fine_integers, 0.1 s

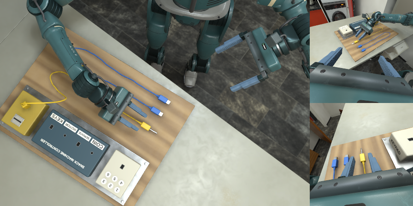R 531 -89 1102, 28 78 -55, 94 -33 0, 40. L 357 125 1275, 47 -72 -51, -87 -46 -17, 110. Base. Camera 628 -25 2016, -18 -3 -98, -21 98 1
53061,-8931,110230,-19389,-13674,-10354,3976,35712,12549,127536,20261,-13679,12837,11000,0,0,0

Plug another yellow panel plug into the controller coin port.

53155,-8647,109841,-19395,-13667,-10350,3976,35711,12549,127537,20260,-13679,12838,11000,-5,14,0
